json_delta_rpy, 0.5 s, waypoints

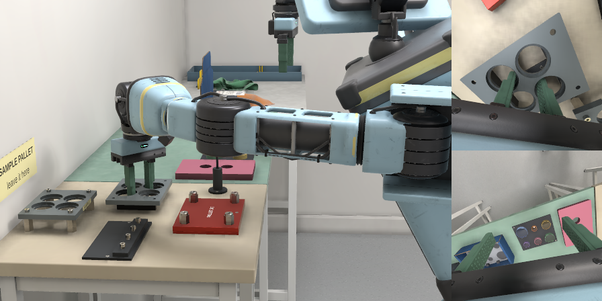R 375 -398 247, 0 0 -100, 0 100 0, 110. L 637 23 27, 1 0 -100, 62 79 0, 35. Base. Camera 127 1398 511, 22 -94 -26, -98 -22 -2

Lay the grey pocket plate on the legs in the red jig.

{"right": {"position": {"x": 0.0, "y": -0.1, "z": -0.1}}, "left": {"position": {"x": -14.1, "y": 5.4, "z": 34.5}, "rotation": {"roll": -0.3, "pitch": 0.9, "yaw": -0.3}, "grip": 0.23}, "base": {"forward": 0.0, "left": 0.3, "turn_left": 0.0}}
